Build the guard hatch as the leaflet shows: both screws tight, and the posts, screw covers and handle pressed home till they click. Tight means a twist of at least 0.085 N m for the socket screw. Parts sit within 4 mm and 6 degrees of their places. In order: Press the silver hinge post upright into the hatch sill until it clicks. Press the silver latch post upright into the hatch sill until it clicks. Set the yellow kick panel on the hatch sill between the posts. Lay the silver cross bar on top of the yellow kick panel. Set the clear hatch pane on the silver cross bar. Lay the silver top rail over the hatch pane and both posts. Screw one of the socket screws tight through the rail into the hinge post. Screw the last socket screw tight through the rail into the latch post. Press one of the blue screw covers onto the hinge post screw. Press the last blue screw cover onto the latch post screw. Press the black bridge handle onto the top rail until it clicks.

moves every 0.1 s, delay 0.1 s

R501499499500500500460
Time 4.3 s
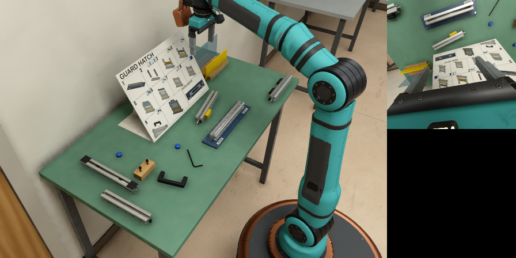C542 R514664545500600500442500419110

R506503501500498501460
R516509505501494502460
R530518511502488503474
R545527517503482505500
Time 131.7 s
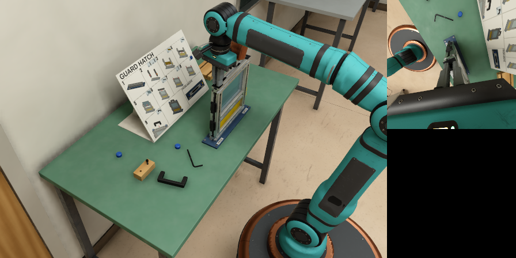C542 R526672498500600500445500584009

R501503500500574499500
R501503500500574499500
R501503500500571500500
R501503500500553500500
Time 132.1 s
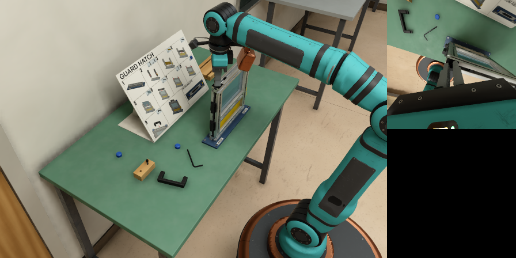C542 R526672498500600500520500598009

R501503500500528500510
R501501500500492500509
R501499500500462500500
R502496499500442500500
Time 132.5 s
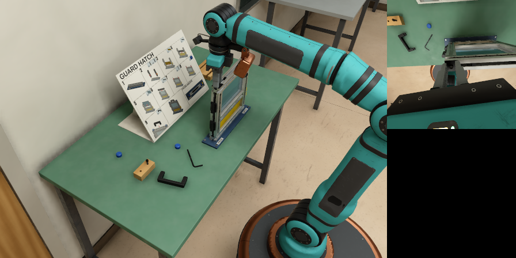C542 R526672499500600500530500596018

R502497499500432500500
R501498499500428500500
R501498499500427500500
R501499499500427500500
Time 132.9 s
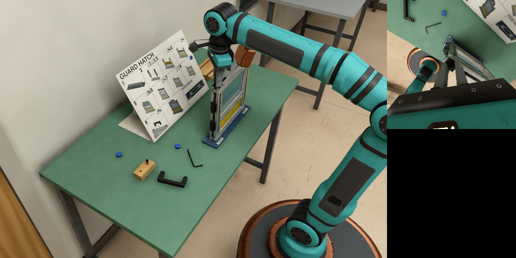C542 R526672498500600500458500591018

R501499499500427500500
R501499499500426500500
R501499499500426500500
R501499499500426500500
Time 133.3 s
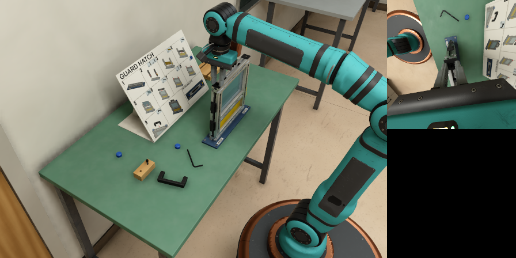C542 R526672498501600500406501535018

R501499500500427501500
R501499500500427501500
R501499500500427501500
R501499499500426500500
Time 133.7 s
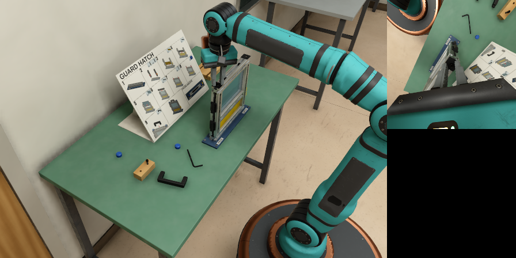C542 R526672498500600500409500459018

R501499499500426500500
R501499499500426500500
R501499499500427500500
R501499499500427500500
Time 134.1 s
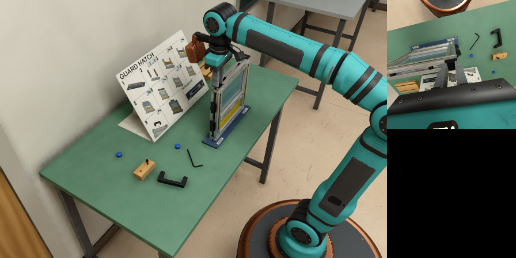C542 R526672498501600500465500406018

R501499500500427500500
R501499500499426500500
R501499500499426500500
R500499499499426500500
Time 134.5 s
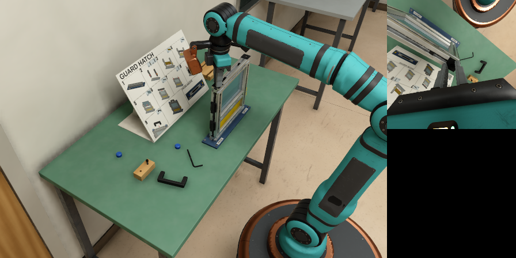C542 R526672498500600500541500409018

R500499499500427500500
R500498499500427500500
R501499500500430500500
R501499500500448500500
